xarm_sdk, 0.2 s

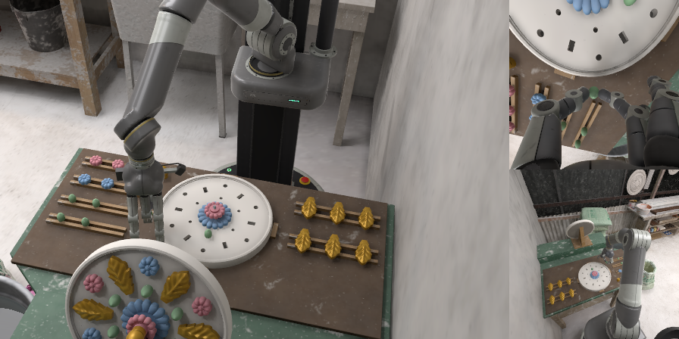R 590 -238 862, 1 0 -100, 96 27 0, 14, tips 0 -20 176, 30 99 175, 0 17 177, -30 99 175. Camera 1484 138 1959, -70 -8 -70, -16 99 4
arm.set_servo_cartesian([590.1, -237.6, 862.2, 179.8, 0.3, 105.9])
arm.set_gripper_position(78)
arm.move_thumb(0.0, -20.2, 175.6)
arm.move_index(30.3, 99.2, 174.7)
arm.move_middle(0.0, 17.2, 177.4)
arm.move_ring(-30.3, 99.4, 174.6)

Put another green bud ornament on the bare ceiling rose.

arm.set_servo_cartesian([571.3, -176.8, 862.1, 180.1, -0.1, 116.9])
arm.set_gripper_position(3)
arm.move_thumb(0.0, -10.9, 172.4)
arm.move_index(30.3, 97.2, 175.7)
arm.move_middle(0.0, 4.0, 172.4)
arm.move_ring(-30.3, 98.1, 175.3)
